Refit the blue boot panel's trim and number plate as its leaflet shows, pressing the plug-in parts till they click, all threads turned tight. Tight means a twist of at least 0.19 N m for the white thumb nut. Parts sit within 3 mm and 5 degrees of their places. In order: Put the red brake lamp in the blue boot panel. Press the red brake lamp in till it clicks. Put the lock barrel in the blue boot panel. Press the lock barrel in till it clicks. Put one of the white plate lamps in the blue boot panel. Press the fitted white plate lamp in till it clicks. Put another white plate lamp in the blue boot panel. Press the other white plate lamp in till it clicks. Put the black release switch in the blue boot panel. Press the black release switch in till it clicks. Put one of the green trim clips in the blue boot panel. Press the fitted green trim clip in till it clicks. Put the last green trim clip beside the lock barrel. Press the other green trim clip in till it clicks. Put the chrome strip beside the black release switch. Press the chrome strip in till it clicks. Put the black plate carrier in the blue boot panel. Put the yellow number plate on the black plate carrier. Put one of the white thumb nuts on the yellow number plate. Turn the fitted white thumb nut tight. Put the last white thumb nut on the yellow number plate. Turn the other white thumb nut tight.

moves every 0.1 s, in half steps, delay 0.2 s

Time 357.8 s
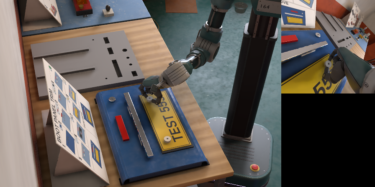C543 R516808564495600498419497559014t518526606i518566608m507545562r490542556l478541551e575783625

R500498500497386500500t499498500m500498507e437458635
R500496497497386500500m500499507r500499506l501499505
R501496498497386500500t500502500m500500505
R501496498497386500500m500501504r500499505l500500503e397398605
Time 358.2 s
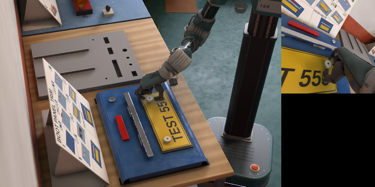C543 R515808565498600495400498497021t517522607i517571608m507544568r490541559l478540553e567779645

R501496498497384500500r500500502l500500502
R500496497498388499500r500500502
R500496497497402498500l501500501
R501494496497416498500l501500501
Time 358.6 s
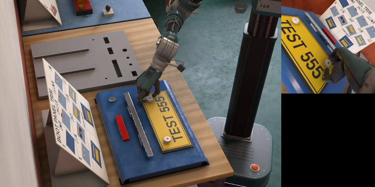C543 R516808564502600496431498427019t517523607i517571608m507544574r490540565l478540558e548760666

R504496495497424498500
R504496495498430499500
R500496497497436500500e443422449
R498496496497438500500e482492470
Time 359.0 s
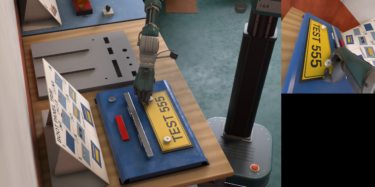C543 R516808564505600498492499400019t517524607i517571608m507544574r490540566l479540559e520727663

R502498497498432499500e508550479
R507496497498414499500
R508498496498398499500
R506498495498390499500
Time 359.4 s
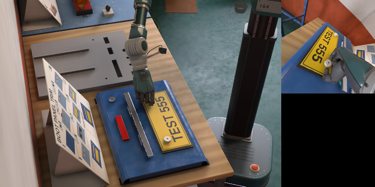C543 R515808564505600500530499405019t517524607i517571608m507544574r490540566l479540559e518727659

R505498496498400499500
R504496498500438500500
Ri500499500
hold
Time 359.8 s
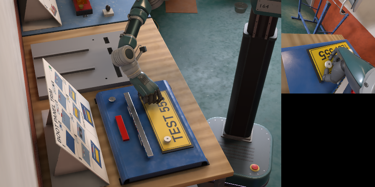C543 R516808563505600503588497452019t517524607i517571608m507544574r490540566l479540559e517738642

hold
hold
R502500501500500500500
Rt500504500i500496500
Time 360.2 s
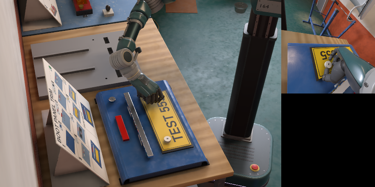C543 R516808563504600504590498456018t517524607i517570608m507544574r490540566l479540559e517738642

Ri500495500
R502498501t501504500i501495500
Rt501503500i501495500
Rt500498499i500499499
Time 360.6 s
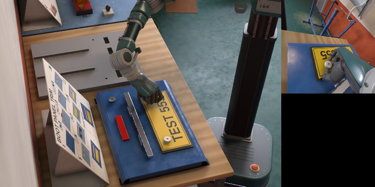C543 R516808563505600504590497456014t517526607i517567608m507544574r490540566l479540559e517738642

Rt500501498i500496498m500500499r500500499
Rt500506497i501493496m500500497r500500497l500500497
Rt501508497i502491496
R500498503500514500500m500500497r500500497
R500498503500552500500t501509497i502490496m500500497r500500497l501501498
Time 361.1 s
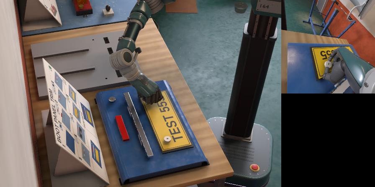C543 R516808563505600504590498456012t517528606i518564607m507544572r490540564l479540557e517738642

R499500504500588500500m500500497l501501498
R500500507502606501500t500508497m500500497r500500497l501501498
R497500508502606501500m500500497l500500498
R498500506502588501500m500500497r500501497l500500498e493434544
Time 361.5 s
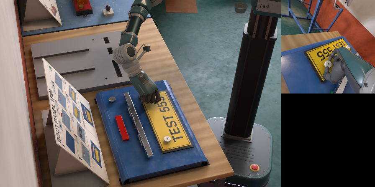C543 R516808563506600502565498424011t517529606i518565608m507544568r490540561l479541555e518734650

R498500506499570502500
R501500506500558500500m500500497r500501498l500501498e502478521
R503500507500558500500e536544543
R503500507500564500500
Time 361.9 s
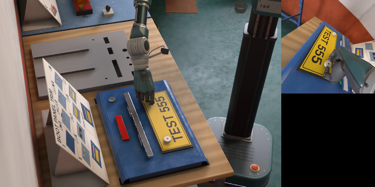C543 R516808563506600499513498401011t518529606i518565608m507544565r490541558l479541552e516722659

R503500507500570500500m500501499r500501499
R501502506502574501500
R503502507502588501500
R503502507502602501500r500501499
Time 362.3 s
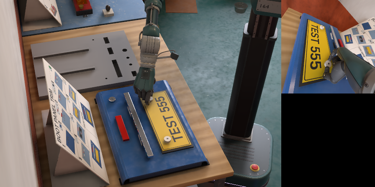C543 R516808564505600496470498405011t518529606i518565608m507545562r490542557l478542551e527736668

R504502505502612501500
R505502504503614500500
R505502504503614500500
R504502501503614500500
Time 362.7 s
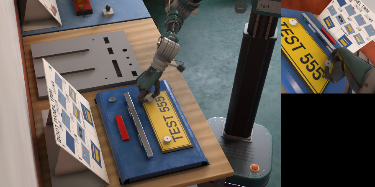C543 R516808564501600494416497446011t518529606i518565608m507545562r490543556l478542551e550763664

R504502501503612500500
R504502501503612500500e554538367
R504502501503612500500
R503502500503606500500
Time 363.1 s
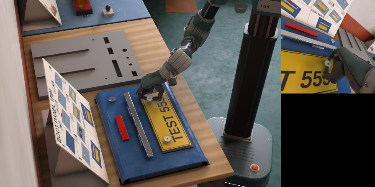C543 R516807564497600495402498522011t519529606i518564608m507545562r490543556l478542551e569780641

R503502500503570500500
hold
hold
hold
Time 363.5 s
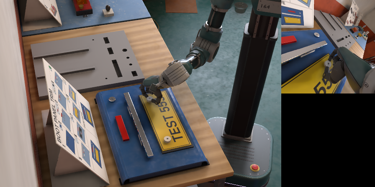C543 R516807564495600498432498573011t518529606i518564608m507545562r490543556l478542551e576783617

Rt500504499i500495498
R502502501500496500500t499500500i500499500
Rt500499500i500501500
R502502501500488500500t499498500i500502500
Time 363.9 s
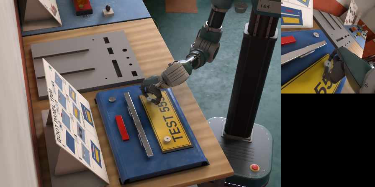C543 R516807564495600498432498573011t518529606i518564608m507545562r490543556l478542551e576783616

R500502503500456500500t499497500i500503500
R498500503500420500500t500497500i500503500
R499498504497396500500t500497500i500505500m500499504r500500503l500500502e463488626
R499498502497388500500i499503500m500498507r500499504l500499503
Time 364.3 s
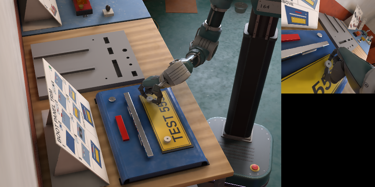C543 R515808564495600497414498552016t517525606i518567608m507545562r490543556l478542551e574783626

R500498500497386500500m500499508r500497504l501497504
R498498499497386500500m500500506r500498505l501498505e425438628
R500496500497386500500m500500505r500500504l500500503
R500496500497386500500r500500504l500500503
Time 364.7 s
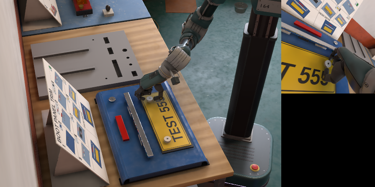C543 R515808564498600495401498487018t517523606i517570608m507543570r490540560l479539555e567779646

R501496498497386500500
R500496497498390499500r500500502l500500502e365354553
R500496497497402498500l500500501
R501494496497416498500
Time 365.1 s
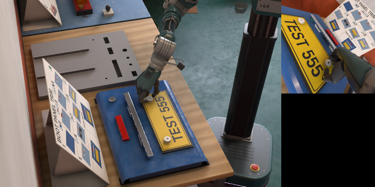C543 R516809564503600497447498416018t517523606i517570608m507543574r490540565l479539559e541753669

R502496497497426498500
R502496497498432499500
R498498496497440500500e443418449
R498498496499444502500e485496472
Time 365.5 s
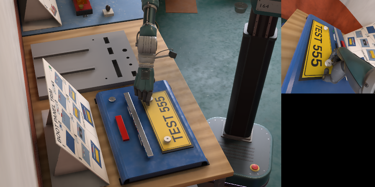C543 R516808564505600498492498400018t517523606i517571608m507543574r490540566l478539559e524732666

R501496498498440499500e517562490
R507496497498422499500e520582475
R508498496498404499500
R506498495498392499500
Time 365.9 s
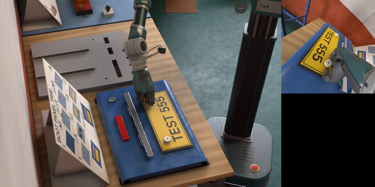C543 R515808564506600500533498406018t517523606i517570608m507543574r490540566l478539559e518726659

R505498496498392499500
R504496498498426499500
R504498501500466500500
R501498506
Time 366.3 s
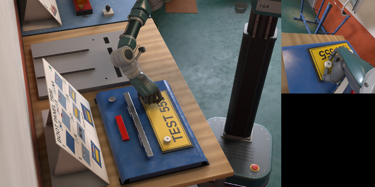C543 R516808563505600503586497450018t517523606i517570608m507543574r490540566l478539559e518737646

hold
hold
hold
Rt500502500i500497500
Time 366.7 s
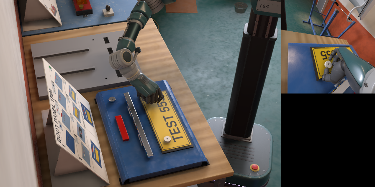C543 R516808564505600504590497456018t517523606i517570608m507543574r490540566l478539559e518739642

Rt500505500i500495500
Ri500495500
Ri501495500
Rt500502500i501494500
Rt500498500i501498499
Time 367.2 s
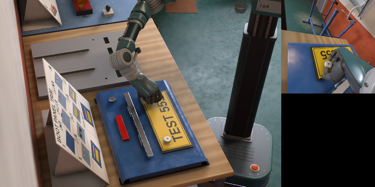C543 R516808563505600504590497456011t517528607i518564609m507543574r490540566l478539559e518739642

Rt500502498i501496497m500500499r500500499l500500499
Rt500506497i501493496m500500497r500500497l501500497
R502500501500506500500t500508497i501492496
R500500503500540500500t501508497i502490496m500500497r500500497l501501497
R499500504502580501500t501509497m500500497r500500497
R500500507502604501500m500500497l500500498
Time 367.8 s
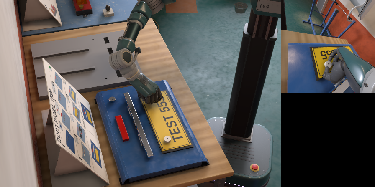C543 R516808563505600504588497453010t517528606i518564608m507543571r491540563l479539557e518738644

R498500506502608501500m500500497r499500497l500500498
R498500506502596501500
R500500507499582502500i501489495m500500497r500501497l500501498e504462542
R501500506499572502500e521504542
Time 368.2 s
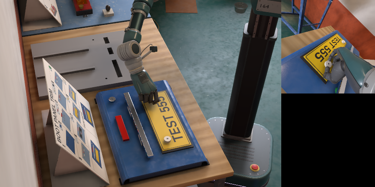C543 R516808563506600501546498411009t517529606i519564608m507543568r490540560l479540554e518731656

R503500507500570500500e548554547
R503500507500572500500m500501498r500501498l500501499
R503502507500574500500
R503502507500584500500
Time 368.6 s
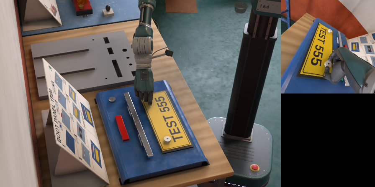C543 R516808563505600498490498401009t517530606i518564608m507543565r490541557l479541552e526735667

R503502507502598501500m500501499r499501499l500500499
R503502507502610501500
R504502505502614501500
R504502505503614500500
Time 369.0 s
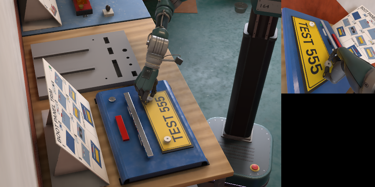C543 R516808564503600495435498424010t518530606i518564608m507545563r490542556l478542551e550762666

R504502505503614500500
R503502502503614500500e575562372
R503502502503614500500
R503502502503614500500
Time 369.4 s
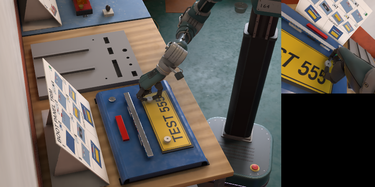C543 R516808564498600494400498492010t519529607i518564608m507545563r490543556l478542551e569780643

R504502501503612500500e537512364
R504502501503588500500
R504502501502548501500
hold
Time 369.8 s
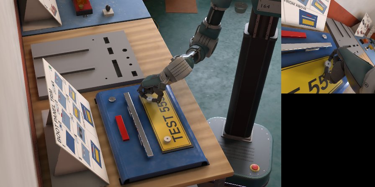C543 R516808564496600496418498557011t518529607i518563608m507545563r490543556l478542551e576783623

hold
hold
Rt501507497i501492497
R502502504501498498500t500503499i500496499
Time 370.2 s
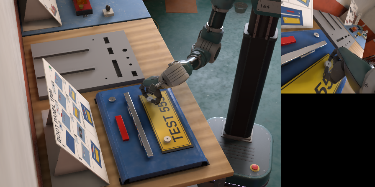C543 R516808564494600498432498573011t518529607i518563608m507545563r490543556l478542551e577783616

R502502504501496498500t500499500i500501500
R502502504500488500500
R500502503499456502500t499498500i500502500
R499500504499420502500t500497500i500502500e477500597
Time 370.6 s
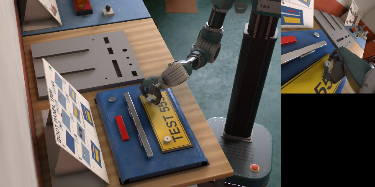C543 R516808564495600498431498572012t518528607i518564608m507545563r490543556l478542551e577783616

R499500504500396500500t499495501i499505500m500500501
R499498502498388499500t499494501i499506500m500499505r500497503l500499501e449474636
R500498500497386500500t499497500i499504500m500499506r500498506l501498505
R500496500497386500500t499500499m500500506r500499505l501499504
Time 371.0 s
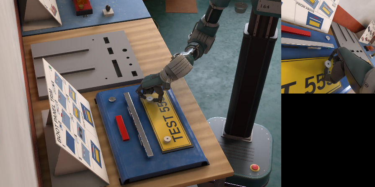C543 R515808565497600496401498516020t517523608i517569608m507545564r490542556l478541551e571781638

R501496498497386500500t500502499m500500506r500500507l501499506e409422622
R500496497496386499500m499499505
R501496498496386499500l500499504
R501496498496390499500m500500502l500500502
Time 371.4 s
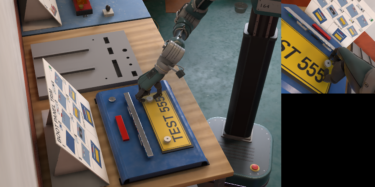C543 R515808564500600496413498450020t517522607i517571608m507544572r490540563l479539557e560772657

R501494496497402500500r500500501
R501496496498416499500
R501496496498424499500
R502496497498430499500
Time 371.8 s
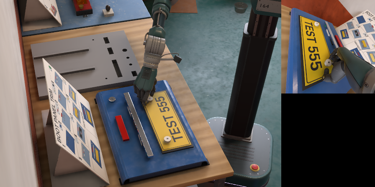C543 R516809564504600497473498404019t517523607i517571608m506544574r490540566l478539560e530741669

R501496496498436499500e440420449
R500498497498438499500e480490466
R502496497498432499500e506546475
R507496497498414499500
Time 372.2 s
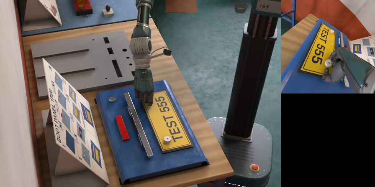C543 R515809564505600500519499402019t517523607i517571608m506544574r490540566l478539560e518724660

R508498496498398499500
R505498494497390498500
R505498496498400499500
R504496498500438500500
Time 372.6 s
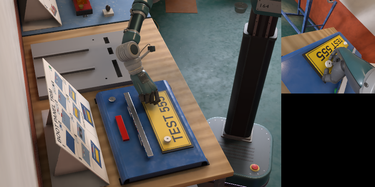C543 R516809564505600503574498433019t517523607i517571608m506544574r490540566l478539560e518735649

hold
hold
hold
hold
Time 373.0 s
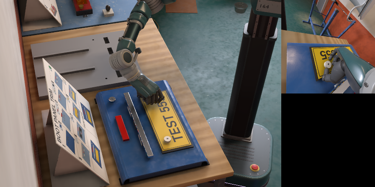C543 R516808563505600504590497456019t517523607i517571608m506544574r490540566l478539560e517738641

hold
Rt500504500i500496500
Rt500505500i500494500
hold
Ri501494500
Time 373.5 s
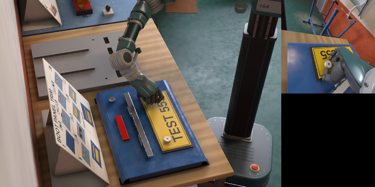C543 R516808563505600504589498455018t517524607i517570608m506544574r490540566l478539560e517738641

Rt500497500i501497500
Rt500504498i501493497m500500499r500500499l501500499
Rt502515493i503485491m500500497r500500497l501500497
Rt502520491i504481488
R500498503498508499500t502516493i503484490m500500497r500500497l501500497
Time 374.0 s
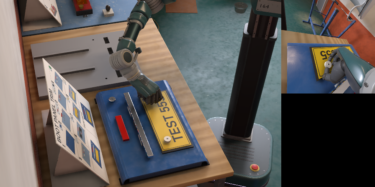C543 R516808563505600504589498455012t517527606i518564608m506544574r490540566l479539559e517738641

R500498503500536500500t502518492i504481490m500500497r500500497l501500498
R499498504500562500500t502519492i504481489m500500497l501500498
R499498504500576500500t501519491i504480488m500500497r500500497l500500498
R499500504500568500500t502522489i505477486m500500497l500500498
